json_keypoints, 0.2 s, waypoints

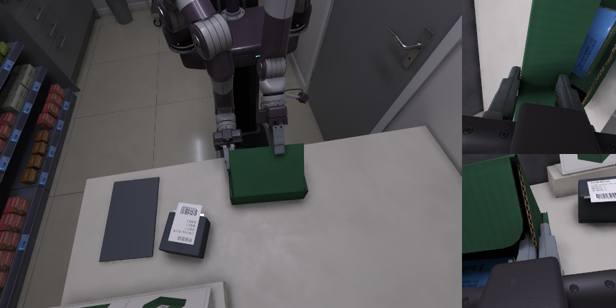R 511 -93 958, 99 -3 -11, -3 -100 0, 6. L 502 52 1025, 67 -2 -74, -74 2 -67, 47. Base. Camera 839 -76 1605, -50 -1 -87, 12 99 -9
{"right": {"points": [392.0, -89.4, 970.5, 511.5, -79.5, 957.5, 510.9, -105.6, 957.6]}, "left": {"points": [421.9, 54.4, 1113.7, 477.5, 52.8, 1002.2, 527.2, 51.8, 1047.2]}, "base": [0.0, 0.0, 0.000]}

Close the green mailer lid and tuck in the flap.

{"right": {"points": [392.3, -89.2, 971.8, 511.8, -82.3, 958.3, 511.2, -102.4, 958.4]}, "left": {"points": [426.2, 54.6, 1105.4, 481.5, 53.2, 993.9, 530.7, 52.2, 1037.9]}, "base": [0.1, 0.1, 0.000]}
